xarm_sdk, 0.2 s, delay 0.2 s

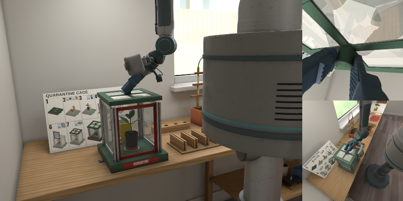R 383 426 307, 17 69 -70, -97 24 0, 26. Base. Camera -646 294 477, 98 3 -21, 2 -100 -3
arm.set_servo_cartesian([382.9, 425.6, 307.2, 179.7, 45.4, -104.0])
arm.set_gripper_position(248)
base.move(0.0, 0.0, 0.0)

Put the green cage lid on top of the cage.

arm.set_servo_cartesian([382.7, 426.0, 304.9, 179.9, 45.3, -104.1])
arm.set_gripper_position(9)
